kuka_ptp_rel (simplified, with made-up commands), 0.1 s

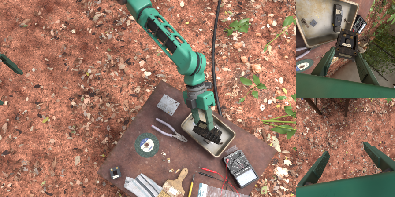R joints 14 -62 34 147 141 135 -117, 214 -240 295, 24 14 -96, 82 -55 12, 104. L joints 20 -30 28 94 32 -51 -83, 496 357 136, 78 4 -63, 58 35 74, 58. Torso joints 36. Base. Camera 597 112 943, -31 9 -95, 29 96 0

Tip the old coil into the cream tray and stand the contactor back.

R: PTP_REL {A1 -0.06, A2 0.04, A3 0.01, A4 -0.03, A5 -0.01, A6 0.01, A7 0.05}
L: PTP_REL {A1 2.00, A2 0.92, A3 0.51, A4 -1.41, A5 4.31, A6 -2.35, A7 3.74}
L: GRIP(47.9)
